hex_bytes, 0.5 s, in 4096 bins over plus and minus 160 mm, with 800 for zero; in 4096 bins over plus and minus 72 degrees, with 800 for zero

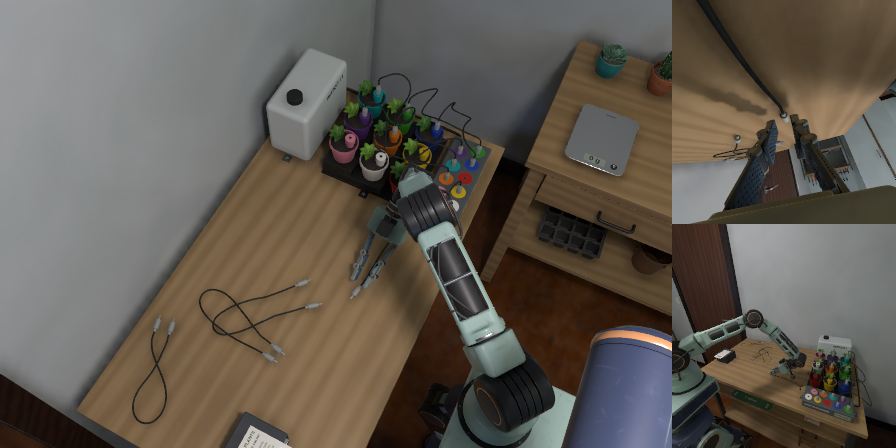R 76 1473 687, -44 64 -62, 81 -1 -59, 24. Base. Camera 1511, 0 87 50, 100 0 0

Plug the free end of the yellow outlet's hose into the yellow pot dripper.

7FA7FE9248017F8800D2C800800800
